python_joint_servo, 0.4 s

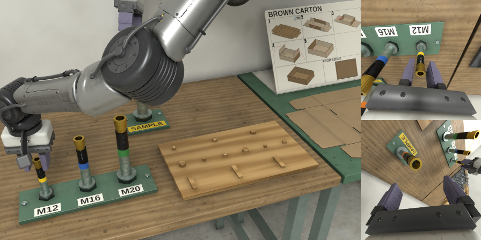R joints 31 10 -41 91 49 -94 31, 480 -1 301, -8 41 -91, -25 87 41, 94. L joints 25 37 -35 60 51 -68 -58, 503 425 121, 4 -7 -100, 88 47 0, 29. Torso joints 653. Base. Camera -68 915 672, 33 -77 -55, -92 -39 -1
right.servo_j([0.538, 0.168, -0.711, 1.591, 0.847, -1.645, 0.545])
right.gripper.move(0.094)
left.servo_j([0.442, 0.645, -0.615, 1.044, 0.893, -1.191, -1.007])
left.gripper.move(0.029)
torso.move(0.653)
base.move(0.000, 0.000, 0.000)

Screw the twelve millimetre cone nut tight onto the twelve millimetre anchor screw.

left.servo_j([0.390, 0.625, -0.489, 0.912, 1.153, -1.051, -1.314])
